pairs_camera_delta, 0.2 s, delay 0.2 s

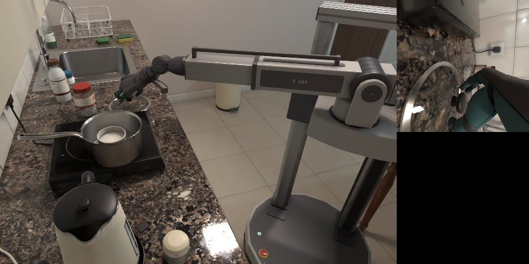R -297 -151 1228, -37 29 88, -83 32 -46, 61, tips 15 8 122, 24 84 124, 6 85 123, -9 31 78, -18 32 70. Camera 654, 0 -81 -59

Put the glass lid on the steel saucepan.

position x=+1 y=-1 z=+1 grip=-18 thumb thumb_x=+1 thumb_y=+19 thumb_z=-3 index index_x=-1 index_y=-8 index_z=-1 middle middle_x=+0 middle_y=-10 middle_z=-2 ring ring_x=+0 ring_y=-1 ring_z=-2 little little_x=+1 little_y=+0 little_z=-2
